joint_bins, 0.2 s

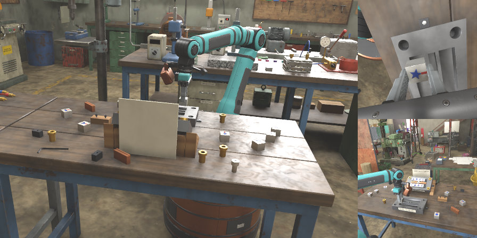R joints 22 -28 124 0 84 57, 347 -115 91, 0 0 -100, 98 20 0, 35. Base. Camera 1651 324 524, -88 -31 -36, -35 94 5

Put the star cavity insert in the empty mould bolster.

128 128 129 128 128 128 58 128 128 128
